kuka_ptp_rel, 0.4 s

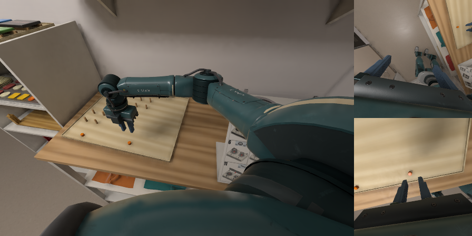R joints 74 20 -82 76 -105 89 103, 526 -84 113, 0 0 -100, -74 -67 0, 28. L joints -4 133 35 104 139 -101 34, 328 296 493, 0 0 -100, 0 -100 0, 110. Torso joints 495. Base. Head -34 46. Camera 96 -45 564, 58 -39 -72, -56 -83 0

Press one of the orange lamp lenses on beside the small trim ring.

R: PTP_REL {A1 -3.73, A2 -3.99, A3 -2.04, A4 -6.61, A5 -2.70, A6 -4.94, A7 -1.71}
L: PTP_REL {A1 0.02, A2 -0.10, A3 -0.05, A4 0.02, A5 -0.06, A6 -0.01, A7 -0.04}
